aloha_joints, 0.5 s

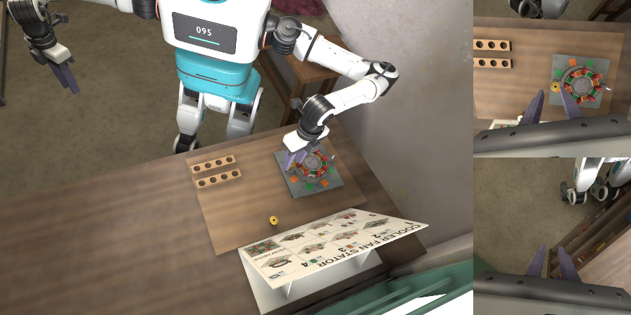R joints 100 81 -82 116 -80 106 -128, 359 -390 192, 0 0 -100, 28 96 0, 32. L joints 63 81 -54 121 -88 100 -94, 355 375 127, 0 0 -100, -74 67 0, 42. Torso joints 316. Base. Camera 864 279 900, -51 -9 -85, -29 95 8
[1.101, 1.413, -0.939, 2.106, -1.541, 1.751, -1.636, 0.33, 1.748, 1.415, -1.423, 2.024, -1.401, 1.849, -2.228, 0.25, 0.316, 0.000, 0.000, 0.000]

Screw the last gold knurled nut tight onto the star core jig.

[1.136, 1.174, -0.947, 1.837, -1.671, 1.827, -0.774, 0.33, 1.748, 1.415, -1.424, 2.024, -1.401, 1.849, -2.228, 0.25, 0.316, 0.000, 0.000, 0.000]
